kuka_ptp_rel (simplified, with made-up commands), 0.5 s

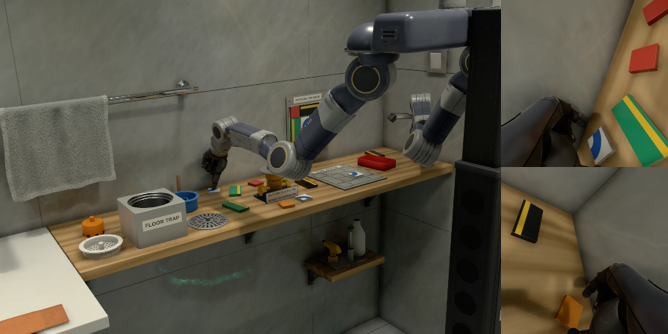R joints -21 31 64 90 -33 -65 -8, 479 -443 857, -11 -13 -99, 76 -65 0, 31, tips 15 15 125, 15 78 125, 6 44 74, -10 40 66, -21 39 60. L joints 32 46 -34 54 33 -54 -41, 672 333 857, 14 27 -95, -88 48 0, 40, tips 15 -9 125, 15 -85 125, 6 -44 74, -10 -40 66, -22 -39 60. Torso joints 620. Base. Camera -811 1107 1400, 81 -50 -29, -54 -84 -5

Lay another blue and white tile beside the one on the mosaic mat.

R: PTP_REL {A1 -0.06, A2 -0.03, A3 0.00, A4 -0.03, A5 -0.03, A6 0.03, A7 0.09}
R: GRIP(30.4)
L: PTP_REL {A1 -0.27, A2 -0.98, A3 -0.07, A4 -1.16, A5 -0.72, A6 2.31, A7 -0.05}
L: GRIP(39.6)
